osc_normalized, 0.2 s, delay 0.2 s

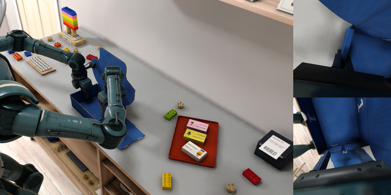R 481 -125 82, 0 11 -99, 100 -2 0, 77. L 496 100 31, 14 0 -99, -3 -100 0, 9. Base. Camera -123 -966 954, 55 57 -61, 73 -68 3

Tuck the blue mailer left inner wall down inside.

[0.000, 0.000, 0.000, 0.000, 0.000, 0.000, -0.42, 0.000, 0.000, -0.059, 0.000, 0.000, 0.000, 0.87, 0.000, 0.000, 0.000]
